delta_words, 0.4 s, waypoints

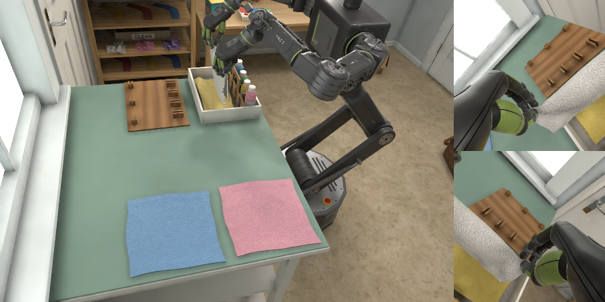R -5 663 1265, -3 100 -1, -91 -3 -41, 0, tips 17 42 123, 24 56 125, 5 54 124, -10 43 56, -22 42 51. L 41 661 1062, -2 100 -2, 100 2 8, 0, tips 17 -43 122, 23 -58 125, 5 -54 124, -10 -43 56, -22 -42 51. Base. Camera 1682, 5 70 71, 100 -7 0

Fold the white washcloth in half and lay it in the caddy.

R right 1 near 2 tipaway 0t502524489i497485494m500490495r500499500l500500500 L right 1 near 2 tipaway 0t501479490i498514495m500509496r500499501l501500501 B492447500
